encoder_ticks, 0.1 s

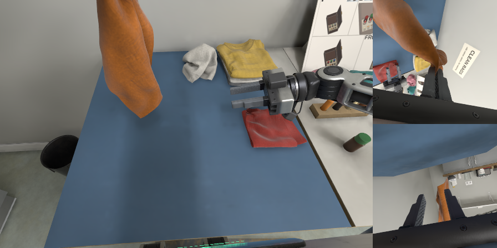R joints 45 66 -67 98 151 -48 -97, 429 -163 198, 14 95 -29, -99 15 0, 38. L joints 129 41 -98 119 87 -62 -17, 452 55 461, 63 -35 -69, 72 -7 69, 3. Torso joints 443. Base. Head -5 55. Camera 112 -6 546, 57 -5 -82, -9 -100 0
2565,2796,1281,3160,3770,1502,949,38,3516,2514,933,3398,3041,1338,1854,3,443,0,0,2048,1991,2673

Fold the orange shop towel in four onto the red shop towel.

2545,2794,1293,3165,3795,1515,930,38,3546,2515,940,3383,3077,1336,1848,3,443,0,0,2048,1991,2673
